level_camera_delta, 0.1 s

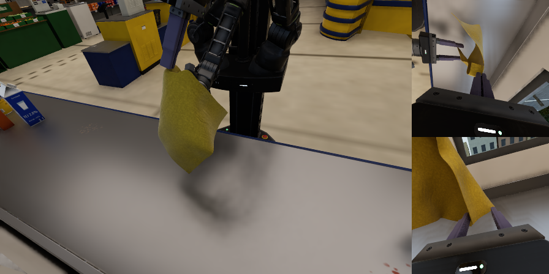R -121 354 459, -40 24 -88, -91 0 41, 58. L -93 140 399, -44 88 -17, -26 -31 -92, 2. Camera 1329, -7 67 74, 100 10 0

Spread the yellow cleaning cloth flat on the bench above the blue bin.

R500500501500499500460 L500500500500500500498
